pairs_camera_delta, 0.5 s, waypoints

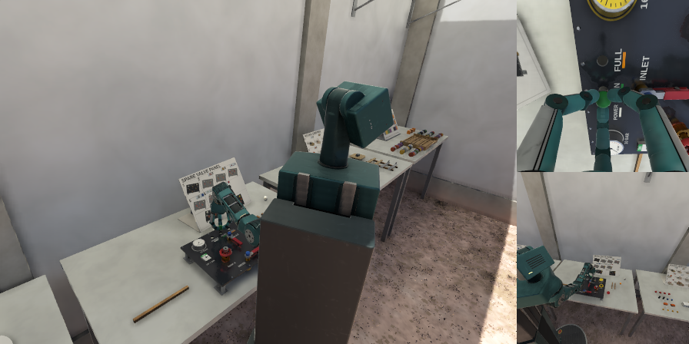R -182 262 1328, -3 91 42, 24 41 -88, 16, tips 0 -15 152, 14 8 152, -16 9 152. Base. Camera 899, 4 -91 -42

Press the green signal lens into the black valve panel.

position x=+1 y=+4 z=+3 rotation rx=+0.1 ry=+0.0 rz=+0.2 grip=-1 thumb thumb_x=+0 thumb_y=+25 thumb_z=-15 index index_x=-31 index_y=-18 index_z=-24 middle middle_x=+31 middle_y=-18 middle_z=-23 | base forward=+0 left=+0 turn_left=+0.0
